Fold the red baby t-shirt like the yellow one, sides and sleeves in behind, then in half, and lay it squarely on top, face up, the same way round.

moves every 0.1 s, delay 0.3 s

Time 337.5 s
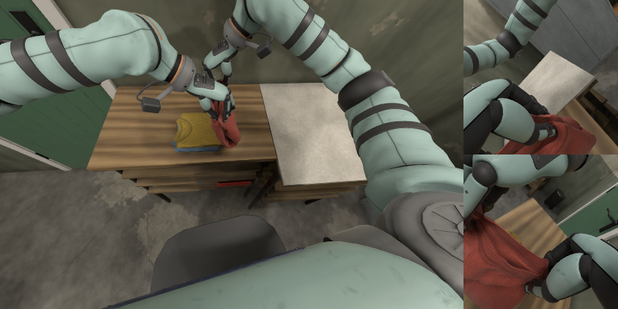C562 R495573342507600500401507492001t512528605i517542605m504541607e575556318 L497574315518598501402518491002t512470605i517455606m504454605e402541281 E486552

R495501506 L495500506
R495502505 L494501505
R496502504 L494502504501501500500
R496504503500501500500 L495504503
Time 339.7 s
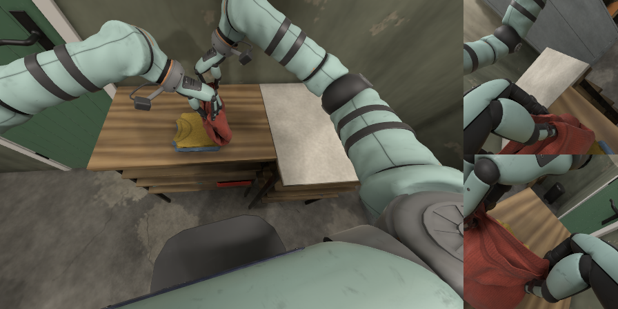C562 R487581348509600500401509494001t512528605i517542605m504541607e566559319 L488581321518598501402518495002t512470605i517455606m504454605e399548279 E486552

R486506500501501498500 L485506499
R485507499 L485507499500501499500
R485507499500500498500 L485508499
R486508499500501498500 L486509499500501499500
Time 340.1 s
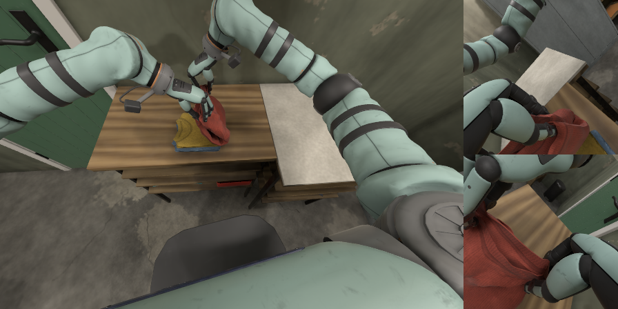C562 R482584348512599501401512496001t512528605i517542605m504541607e561559319 L482583322520598501402520496002t512470605i517455606m504454605e396551276 E486552

R488509499501501498500 L487509499
R489509499501501498500 L489508499
R491508499 L491508499500500499500
R493507498500500499500 L492507499501501499500
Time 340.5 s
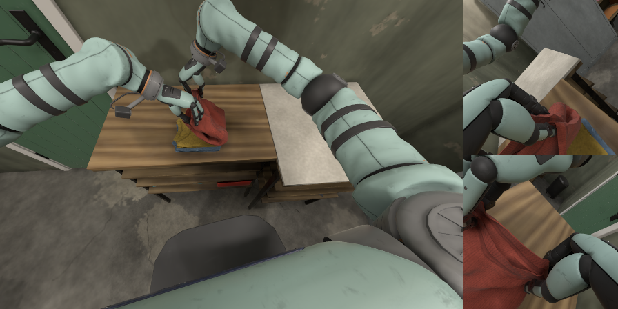C562 R475589349515599501401515497001t512528605i517542605m504541607e554560319 L476588322521598500402521497002t512470605i517455606m504454605e392554273 E486552

R495506498500500499500 L494506498
R496504499 L496505498
L498502499
R500499499
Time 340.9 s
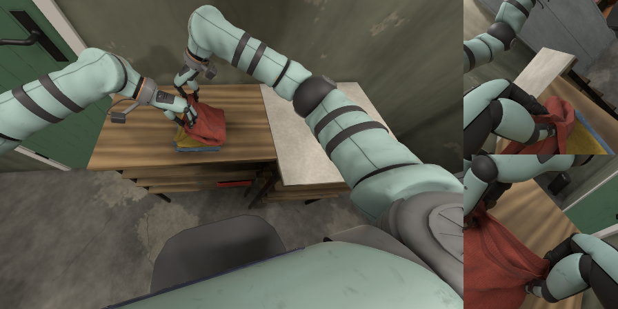C562 R472593348517599500402517497001t512528605i517542605m504541607e550561318 L472592322522597501403522498002t512470605i517455606m504454605e390557270 E486552

R501498499500501500500
hold
hold
hold
